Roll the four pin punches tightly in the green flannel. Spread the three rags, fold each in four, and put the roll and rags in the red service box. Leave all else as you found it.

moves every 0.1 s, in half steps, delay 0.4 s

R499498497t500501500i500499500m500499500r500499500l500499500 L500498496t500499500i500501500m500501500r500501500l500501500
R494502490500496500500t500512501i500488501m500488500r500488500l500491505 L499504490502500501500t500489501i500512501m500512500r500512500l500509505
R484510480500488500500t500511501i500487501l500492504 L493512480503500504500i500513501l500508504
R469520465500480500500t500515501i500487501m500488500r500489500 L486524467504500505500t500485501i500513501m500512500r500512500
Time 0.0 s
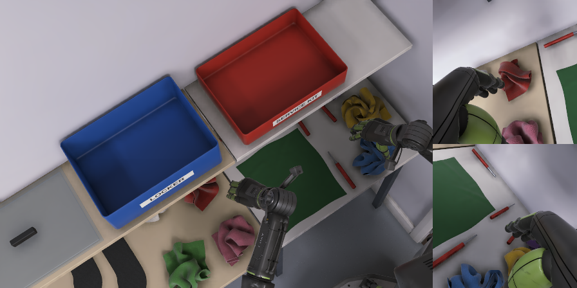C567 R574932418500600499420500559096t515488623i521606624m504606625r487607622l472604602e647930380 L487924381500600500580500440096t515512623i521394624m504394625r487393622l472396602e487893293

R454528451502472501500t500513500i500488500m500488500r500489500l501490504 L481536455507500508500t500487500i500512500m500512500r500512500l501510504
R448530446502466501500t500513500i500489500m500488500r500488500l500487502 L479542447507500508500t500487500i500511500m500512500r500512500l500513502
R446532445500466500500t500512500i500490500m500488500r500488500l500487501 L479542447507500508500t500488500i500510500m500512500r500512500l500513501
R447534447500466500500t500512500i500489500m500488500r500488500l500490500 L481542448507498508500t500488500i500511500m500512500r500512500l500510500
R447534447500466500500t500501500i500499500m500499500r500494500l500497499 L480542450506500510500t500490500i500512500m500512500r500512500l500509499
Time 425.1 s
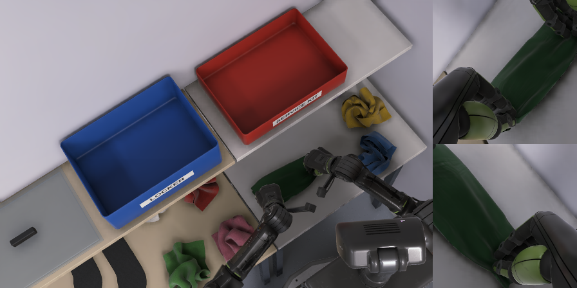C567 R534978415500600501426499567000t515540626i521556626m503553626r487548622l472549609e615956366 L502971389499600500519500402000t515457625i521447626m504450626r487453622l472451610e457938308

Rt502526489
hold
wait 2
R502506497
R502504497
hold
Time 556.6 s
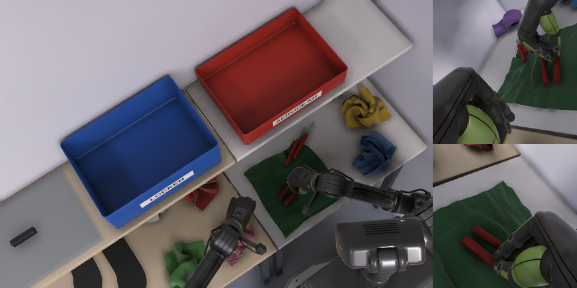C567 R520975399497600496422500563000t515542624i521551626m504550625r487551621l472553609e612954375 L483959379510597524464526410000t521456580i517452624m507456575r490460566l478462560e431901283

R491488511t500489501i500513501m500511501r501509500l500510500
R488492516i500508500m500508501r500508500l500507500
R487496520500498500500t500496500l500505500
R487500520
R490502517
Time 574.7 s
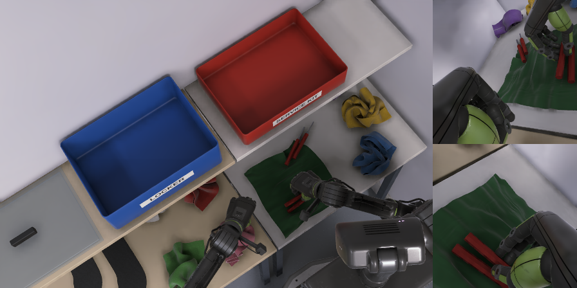C567 R522974395497600496433500574008t515535625i521559626m504557625r487553622l472554609e610956369 L483959379510597524464526410000t521456580i517452625m507456575r490460566l478462560e431901283

Rt500497499i500503499r500508500l500507500
Rt500499499l500507500
Rt500501499i500499499
Ri500499500
hold
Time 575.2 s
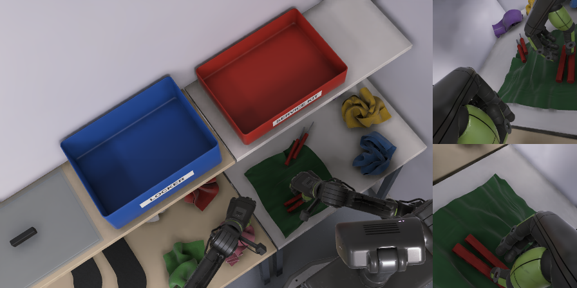C567 R522974395496600496433500574017t515530625i521563626m504561625r487558622l472559609e610956369 L483959379510597524464526410000t521456580i517452625m507456575r490460566l478462560e431901283

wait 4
R503492499t500504500i500495500m500495500r500494500l500494500
R503486502
R501482510500496500500t500504500i500495500m500495500r500494500l500494500
R501480519502494501500t500504500i500496500m500497500
R503482536502490501500t500504500
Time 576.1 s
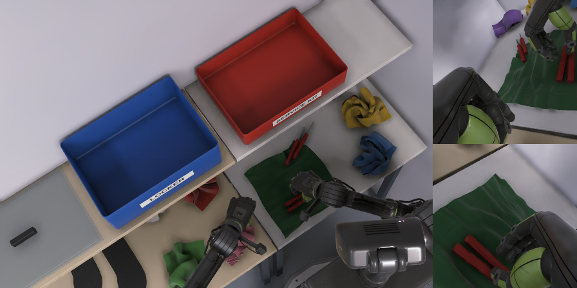C567 R522974395497600496433500574016t515531624i521562625m504562625r487563622l472565609e610956369 L483959379510597524464526410000t521456580i517452625m507456575r490460566l478462560e431901283

R502484549501486498500t500503499i500498499
R502490565501482498500t499502500i500499500
R503494577503480499500
R504494583503478499500
R503492584503476499500
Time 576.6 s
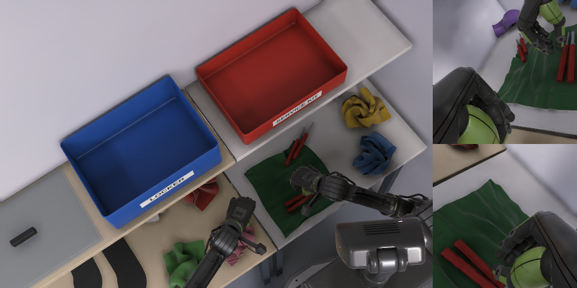C567 R522970400496600497429500571004t516537624i521556626m504556625r487556622l472558609e610955373 L483959379510597524464526410000t521456580i517452625m507456575r490460566l478462560e431901283

R503492584503476499500
R503494580503478499500
R502494565503484499500
R502496545503488499500
R503498523
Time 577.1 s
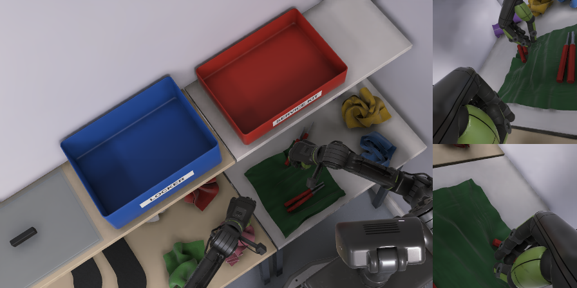C567 R523969418499600498418500557002t515539624i521555626m504556625r487556622l472558609e611947388 L483959379510597524464526410000t521456580i517452625m507456575r490460566l478462560e431901283

R502498505
hold
R501498498
Rt500494500i500506500m500506500r500506500l500506500
R495502493499498502500t500492500i500508500m500507500r500507500l500507500
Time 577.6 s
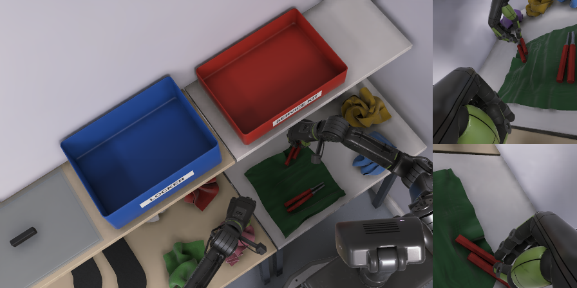C567 R523968436500600500410500543002t515539624i521555626m504556625r487556622l472558609e611941397 L483959379510597524464526410000t521456580i517452625m507456575r490460566l478462560e431901283

R487504486497496501500l500507500
R480508478497496501500
R475510475496494503500
R477512476496494503500
R480512478496496503500
R486514483
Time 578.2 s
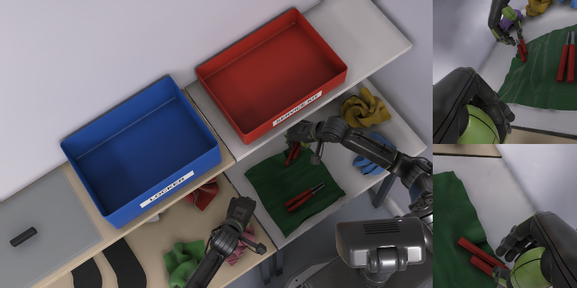C567 R522969436499600499409500542013t515533624i521561625m504561625r487561622l472563610e610942397 L483959379510597524464526410000t521456580i517452625m507456575r490460566l478462560e431901283

R492514489499498502500
R496510495
R499508497
hold
hold
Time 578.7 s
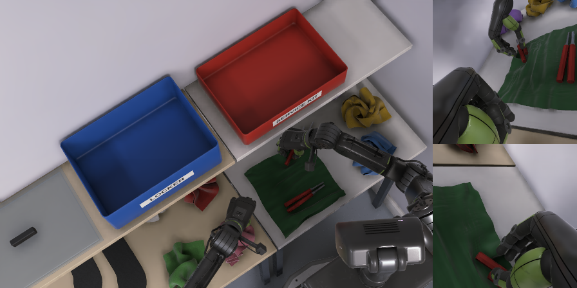C567 R515973429498600496408500538017t515531624i521563626m504563625r487563622l472565610e606944395 L483959379510597524464526410000t521456580i517452625m507456575r490460566l478462560e431901283

hold
R503500499
R503502499
R503504499
R503506499498500499500
R503508499
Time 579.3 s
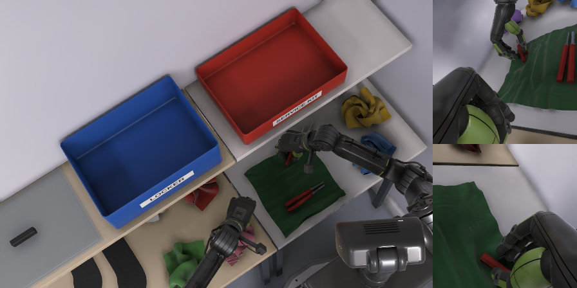C567 R515975428498600496407499537017t515531624i521563626m504563625r487563622l472565610e606944394 L483959379510597524464526410000t521456580i517452625m507456575r490460566l478462560e431901283

R501508498
R501508498
R503504499
R503502499
hold
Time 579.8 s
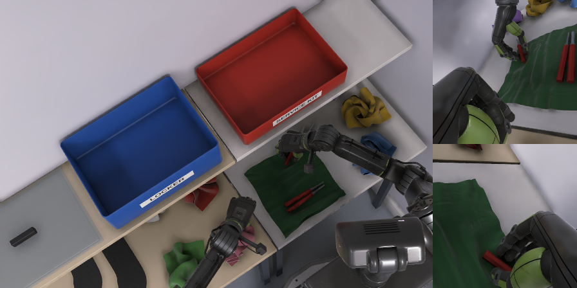C567 R515976428498600495407500537017t515531624i521563626m504563625r487563622l472565610e606945394 L483959379510597524464526410000t521456580i517452625m507456575r490460566l478462560e431901283

hold
hold
hold
hold
R503502499
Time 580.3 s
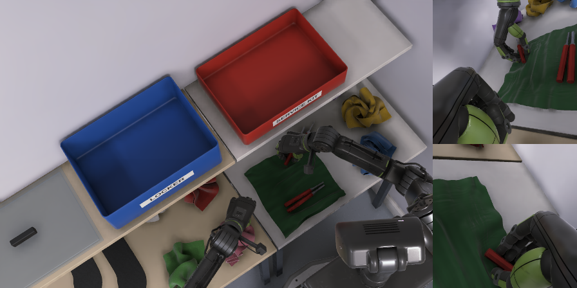C567 R515978428498600495407500537017t515531624i521563626m504562625r487563622l472565610e606945393 L483959379510597524464526410000t521456580i517452625m507456575r490460566l478462560e431901283

R501504498
R501504498
R503506499
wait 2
Rt500501500m501502501
Ri501500500
hold
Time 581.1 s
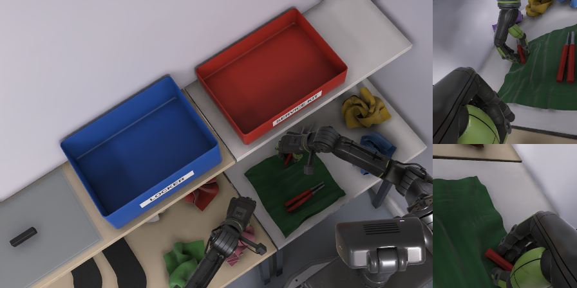C567 R515979428498600495407500537017t515531624i521562625m504562625r487563622l472565610e606945393 L483959379510597524464526410000t521456580i517452625m507456575r490460566l478462560e431901283

Rm500502501
hold
Rt500504500i500495500m499497501r500494500l500494500
Rm500496501
Rt500504500i499495500m500496500r500494500l501494500
Rt500499500i499499500m500495500r500494499l501494500
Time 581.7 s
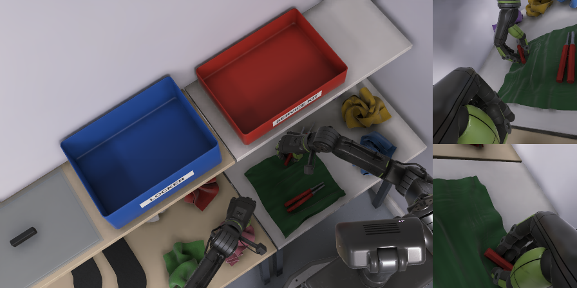C567 R515979429498600495407500537016t515531624i522562625m505562625r487563622l472565610e606945393 L483959379510597524464526410000t521456580i517452625m507456575r490460566l478462560e431901283

R504506497m500495500r500494499l500494500
Rt500503499i500497499m499500500r500496500
Rt501510497i500494498m500500499
Rt501516495i500491497m500499498r501498499
Rt501518495i499491497
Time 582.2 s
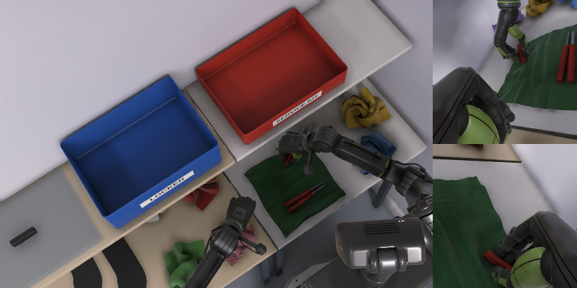C567 R515979429498600495407499537010t515533625i521559626m504558625r487556622l472558610e606945393 L483959379510597524464526410000t521456580i517452625m507456575r490460566l478462560e431901283

Rt501517495
hold
Ri500490497m500497499
R503506499
hold
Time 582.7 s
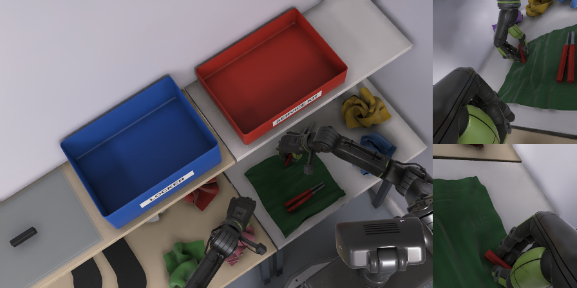C567 R515979429498600495407500537008t515534624i521558625m504556624r487553622l472554610e606945393 L483959379510597524464526410000t521456580i517452625m507456575r490460566l478462560e431901283

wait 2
R504506497
R504502497501502498500
R505500496
R503496495502500497500
R501494494
R498492492503500499500
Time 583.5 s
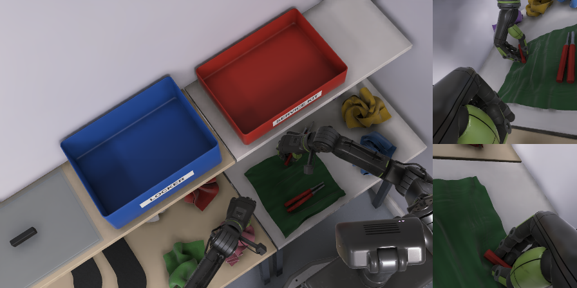C567 R515979429497600495407499537008t516534624i521557626m504556624r487554622l472554610e606945393 L483959379510597524464526410000t521456580i517452625m507456575r490460566l478462560e431901283

R497490489503500499500
R496490486503500499500
R494490485503500499500
R493492484503500499500
R493494487503500499500
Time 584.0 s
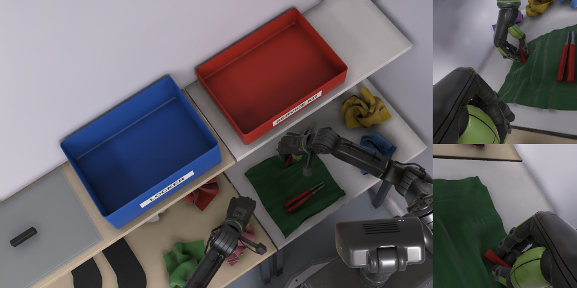C567 R515978428499600496407501538008t516534624i521558626m504556625r487554622l472554610e606945393 L483959379510597524464526410000t521456580i517452625m507456575r490460566l478462560e431901283

R497494489503500499500
hold
hold
hold
R497498496
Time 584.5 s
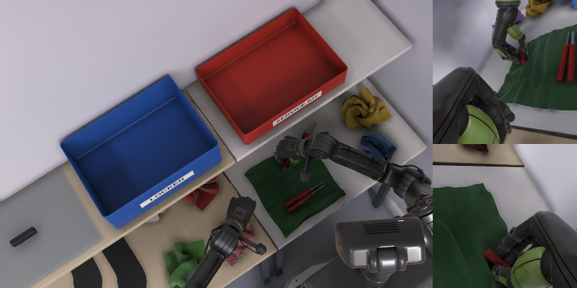C567 R513976424500600499407500538007t515535624i522558626m504557625r488552621l472554610e604946392 L483959379510597524464526410000t521456580i517452625m507456575r490460566l478462560e431901283

R496498491
R494498485
R492498482499500502500
R492498482
R492498482497500501500
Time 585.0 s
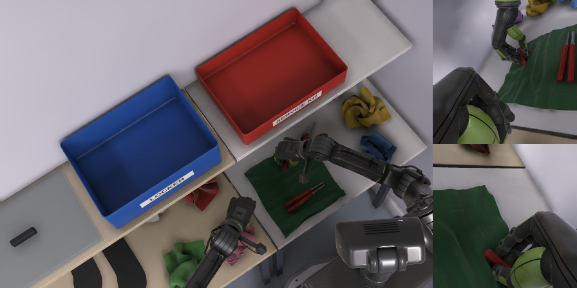C567 R512976423500600500407500538007t515535624i522558626m504557625r488552621l472554610e604946391 L483959379510597524464526410000t521456580i517452625m507456575r490460566l478462560e431901283

R493500484
R495502488497500501500
R498504492496500503500
R501504494496500503500
R502504497496500503500
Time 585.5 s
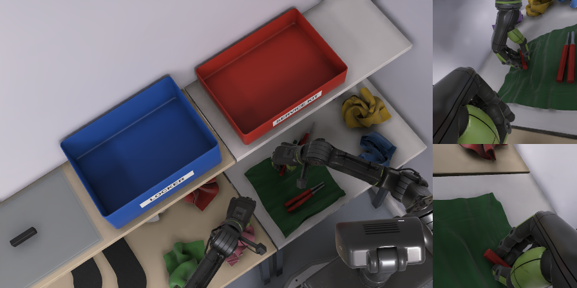C567 R510976419500600499408500538007t515535624i522558626m504557625r488552621l472554610e602947390 L483959379510597524464526410000t521456580i517452625m507456575r490460566l478462560e431901283

R501504498
hold
R503502499
hold
hold
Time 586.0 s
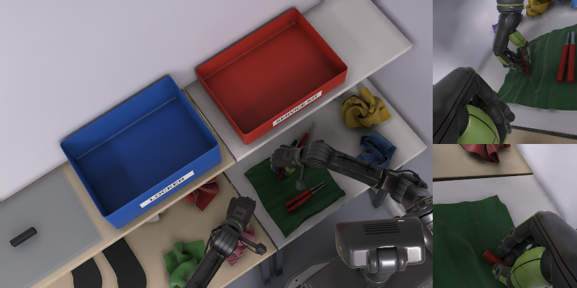C567 R509977417498600496408500538005t516537624i521557626m504556624r488552621l472554610e602948389 L483959379510597524464526410000t521456580i517452625m507456575r490460566l478462560e431901283

R503498499
hold
hold
hold
R503498499
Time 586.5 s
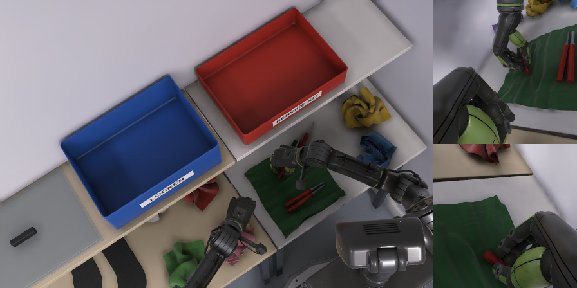C567 R509977417498600496408500538005t516537624i521557626m504556624r488552621l472554610e602948389 L483959379510597524464526410000t521456580i517452625m507456575r490460566l478462560e431901283

Rt500511497i499492497r500498499l501499500
Rt499504499i499495498m500499500r500499500
hold
Rr500501501
Rt500501500i500499500
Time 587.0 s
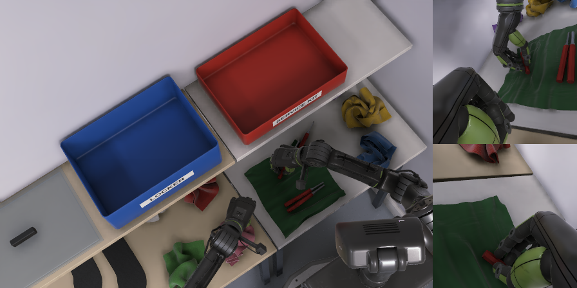C567 R509977417498600496408500538001t516539623i521556625m504555624r488552621l472554610e602948389 L483959379510597524464526410000t521456580i517452625m507456575r490460566l478462560e431901283

Rt500501500i501500500r500500499
Rt500498500i500502500m500502500r500502499l500503500
Rt500496500i500504500m500505500r500504499l500505500
Rt500493500i500507500m500507500r500509500l499510500
Rt500491501i500508501m500506501r500510501l500509500
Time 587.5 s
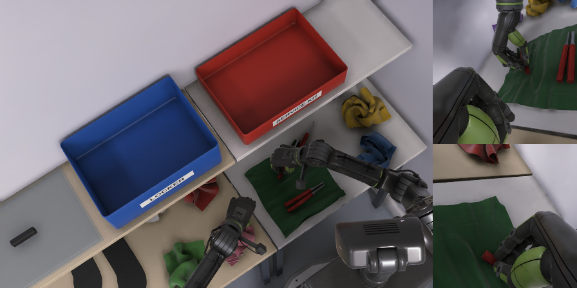C567 R509977417498600496408500538000t515540623i521555625m504555624r488552622l473553610e602948389 L483959379510597524464526410000t521456580i517452625m507456575r490460566l478462560e431901283

hold
Rt500497501i500502500l500504500
hold
hold
hold
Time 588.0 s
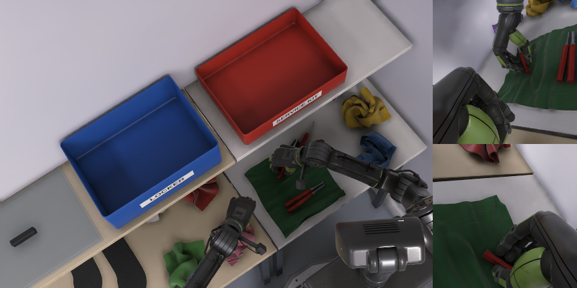C567 R509977417498600495408500538015t515532624i521563625m504562625r488561621l472563610e602948389 L483959379510597524464526410000t521456580i517452625m507456575r490460566l478462560e431901283

hold
R503496499
R504494500500498500500
R509492509
R512490520
R517492528
R519496531499500502500
R517498528
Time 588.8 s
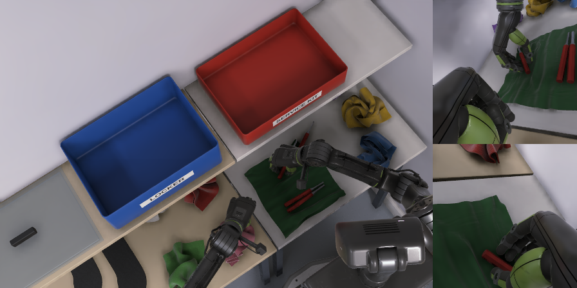C567 R509977417498600495407500538017t515531624i521563625m504563625r488563621l472566610e602948389 L483959379510597524464526410000t521456580i517452625m507456575r490460566l478462560e431901283

R514498519
R509496509
hold
hold
hold
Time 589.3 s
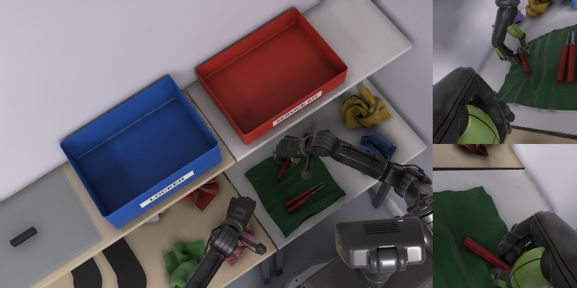C567 R513976425498600495407500537017t515531624i521563625m504563625r488563621l472566610e605946392 L483959379510597524464526410000t521456580i517452625m507456575r490460566l478462560e431901283

R500500500
R500502500
R501504498500498500500
R499506497500496500500
R498506499500496500500
R498504499500496500500
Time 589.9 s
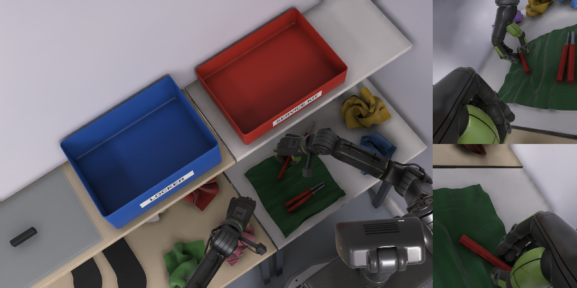C567 R513976426498600495407500537017t515531624i521563625m504563625r488563621l472566610e605945393 L483959379510597524464526410000t521456580i517452625m507456575r490460566l478462560e431901283

R500506500
R500504500500498500500
R501502498
hold
hold
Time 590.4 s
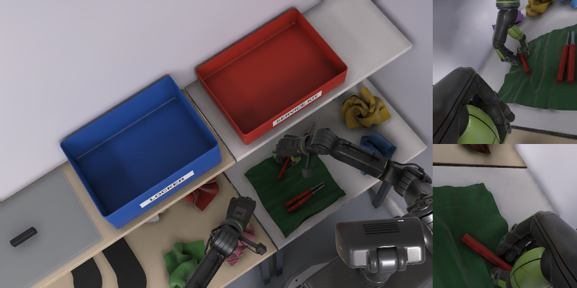C567 R513978425498600495406500534017t515531624i521563625m504563625r488563621l472566610e605945393 L483959379510597524464526410000t521456580i517452625m507456575r490460566l478462560e431901283

Rm500501500
R501500498
R501502498
Rm501501501
R501504498
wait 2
Rm500502501
Rt500499500
Rm499502501
hold
Rt500504500i500496500m499497501r500496500l500494500
Rm500496500
Rt500505500m500496500r500495500l500494500
Rt500505500i500496500m500495500r500495500l500494500
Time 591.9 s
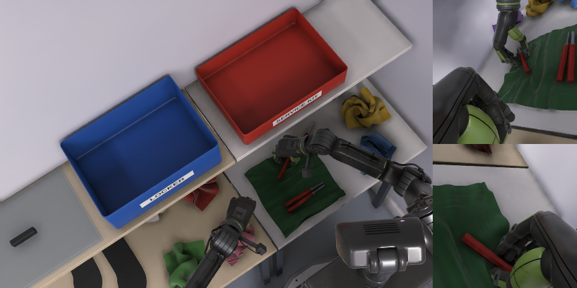C567 R512979426498600495406500534018t515530624i521563625m504562625r488563621l472566610e605945393 L483959379510597524464526410000t521456580i517452625m507456575r490460566l478462560e431901283

Rt500499500i500501500l500494500
R503504499t500501500i500499500m501500500r500496500l500496500
Rt501508498i500496499m500499499r500496500
Rt501514496i500493498m500498499
Rt501517495i499492498m500496499r500498499
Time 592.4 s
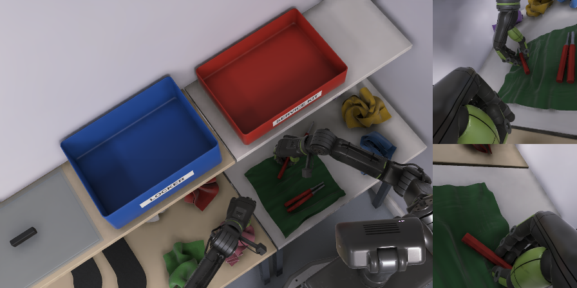C567 R512979425498600495406500534010t515533625i521559625m504557625r488557621l472557610e604945393 L483959379510597524464526410000t521456580i517452625m507456575r490460566l478462560e431901283

R503502499r500498499
hold
R503504499i500491497
Rt501516495
Rm500496499
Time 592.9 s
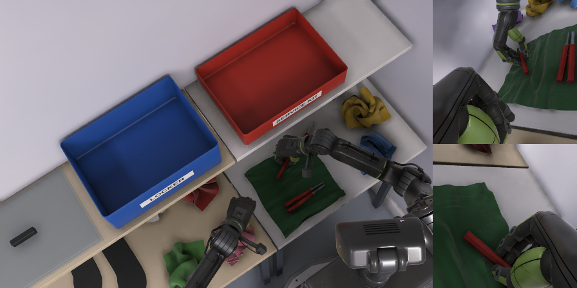C567 R512979426498600495406500534008t516535624i521559626m504557625r487554622l472554610e604945393 L483959379510597524464526410000t521456580i517452625m507456575r490460566l478462560e431901283

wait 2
R504500497
R504496497l501499500
R503490499
R503484499
R504480497
R505480496501502498500
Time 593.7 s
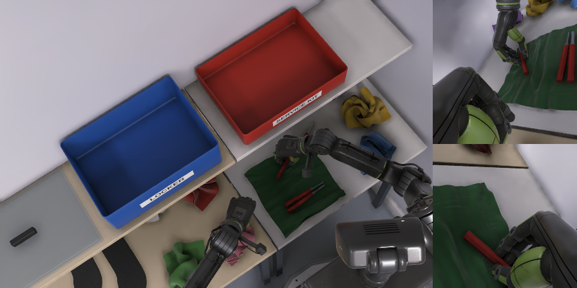C567 R512979426498600495406500534008t516535625i521559626m504556625r487554622l472554610e605945393 L483959379510597524464526410000t521456580i517452625m507456575r490460566l478462560e431901283

R506482490501506498500
R506486481500510500500
R508490473500516500500
R511494467500520500500
R513496461500522500500
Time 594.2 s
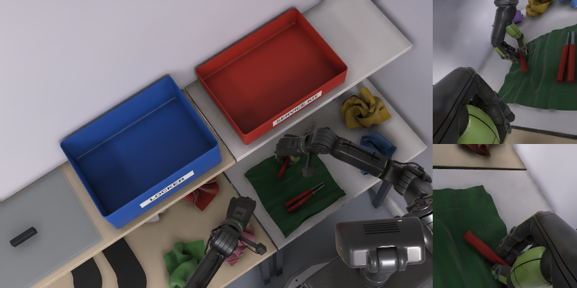C567 R513975425499600495406501534008t516535625i521559626m504557626r487554622l473553610e605945394 L483959379510597524464526410000t521456580i517452625m507456575r490460566l478462560e431901283

R512498458500524500500
R512498458500526500500
R512498458500524500500
R513498457500524500500
R515498458500524500500
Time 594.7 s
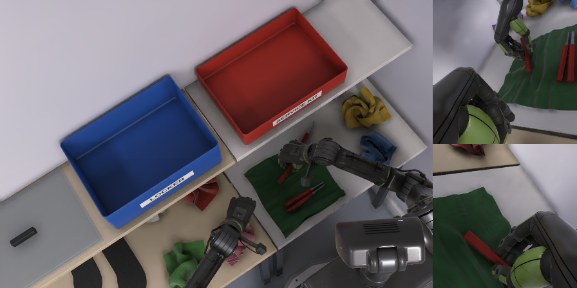C567 R515973417498600495413501549008t516535625i521559626m504557626r487554622l473553610e607948388 L483959379510597524464526410000t521456580i517452625m507456575r490460566l478462560e431901283

R513496461500524500500
R511498465500522500500
R510500469500518500500
R508502477500514500500
R506504485500508500500
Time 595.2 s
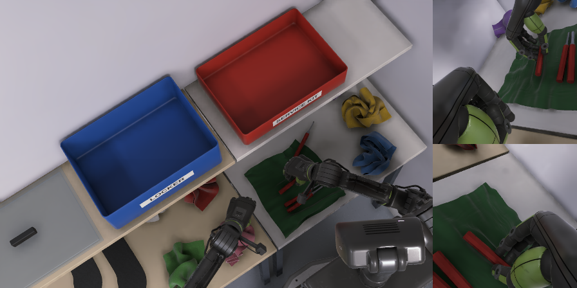C567 R518973407497600496425501566008t516535625i521559626m504557626r487554622l473553610e607954377 L483959379510597524464526410000t521456580i517452625m507456575r490460566l478462560e431901283

R504504493
R502504497
R503502499
R503500499
hold
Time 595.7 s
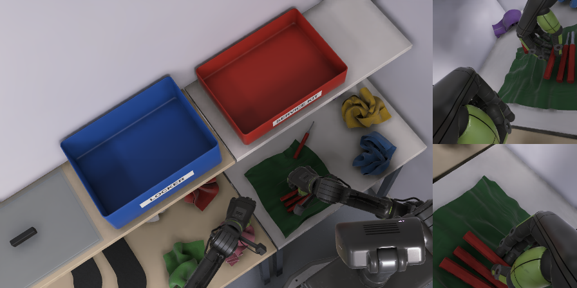C567 R520974399496600496438501578008t516535625i521559626m504557626r487554622l473553610e607956369 L483959379510597524464526410000t521456580i517452625m507456575r490460566l478462560e431901283

hold
hold
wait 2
R503496499502498501500
R504496497
R504498497500498500500
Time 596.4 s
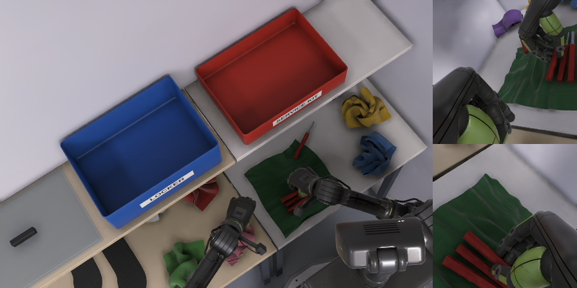C567 R520975399496600496438501578008t516535625i521559626m504557626r487554622l473553610e607956369 L483959379510597524464526410000t521456580i517452625m507456575r490460566l478462560e431901283

hold
hold
hold
Rt501512496i499493498
Rt500504499i500498499m500499499r500499500
Rt500499500i500501500m500501500r500501500l500501500
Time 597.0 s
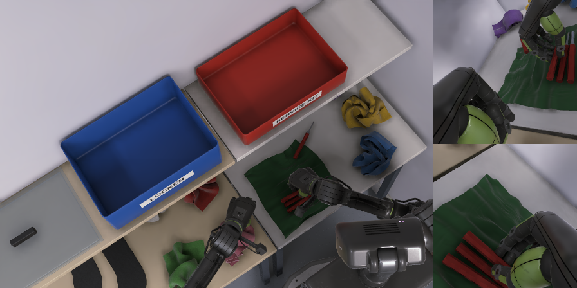C567 R521975398496600497437500578008t516535625i521559626m504557626r487554622l473553610e608956369 L483959379510597524464526410000t521456580i517452625m507456575r490460566l478462560e431901283

Rt500497500i500503500m500504500r500504500l500504500
Rt500496500i500504500m500505500r500505500l500505500
Ri500502500m500505500r500508500l500506500
Rt499498500l500508500
Rt499500500m500501500
hold
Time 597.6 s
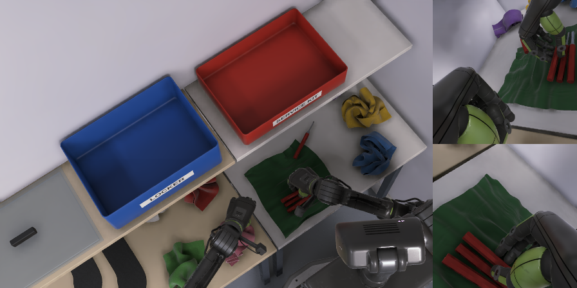C567 R521975398496600497437500578011t516534625i521561626m504558626r487555622l473555610e607956369 L483959379510597524464526410000t521456580i517452625m507456575r490460566l478462560e431901283

hold
hold
hold
hold
hold
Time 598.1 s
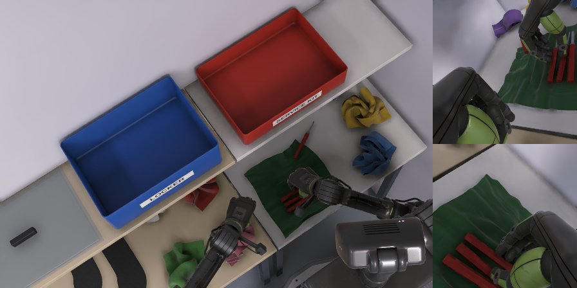C567 R521975398496600497437500578017t515531625i521563626m504563626r487562622l473564610e607956369 L483959379510597524464526410000t521456580i517452625m507456575r490460566l478462560e431901283

R501496498t500490500i500510500m500510500r500511500l500509500
R500492496t500480500i500520500m501515500r501518500l499517500
R494490490502502501500m501516500l499517500
R490490485t500488499m500512499r500512500l500513499
R487492479499504502500
R483496477m500503500
R486498481500504500500e483502497
R490498485e490498506
Re496498507
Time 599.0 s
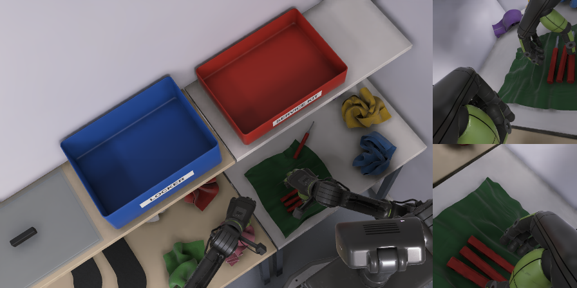C567 R519973397496600497438500578053t515512625i521582626m504580626r488580622l472583610e605957368 L483959379510597524464526410000t521456580i517452625m507456575r490460566l478462560e431901283

hold
hold
hold
hold
R504498500 L507502516500504496500
